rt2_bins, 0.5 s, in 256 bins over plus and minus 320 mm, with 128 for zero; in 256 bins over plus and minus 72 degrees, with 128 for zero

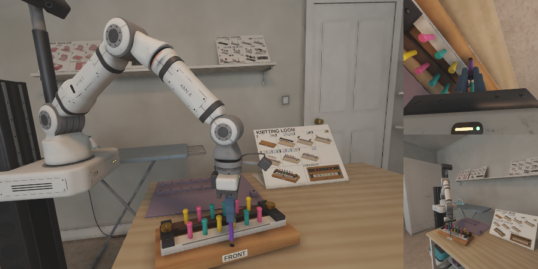R 624 -260 123, 0 0 -100, -30 -95 0, 11. Base. Camera 550 -695 406, 2 99 -15, 100 -3 -6

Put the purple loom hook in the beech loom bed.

0 128 128 120 128 128 128 254 128 128 128
